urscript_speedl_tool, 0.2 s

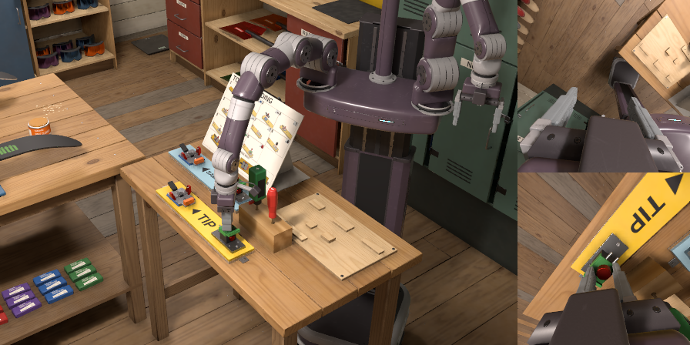R -91 1267 1656, 0 100 0, 4 0 100, 33. L 598 918 1651, 1 100 0, -92 0 39, 94. Base. Camera 1346, 0 55 84, 100 0 0

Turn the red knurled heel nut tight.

speedl(in_tool([0.002, 0.001, 0.000, 0.00, 0.02, -1.61]), a=5) # right
rq_move(217) # right
speedl(in_tool([0.000, 0.000, 0.000, 0.00, 0.00, 0.00]), a=5) # left
rq_move(0) # left
set_base([0.000, 0.000, 0.00])
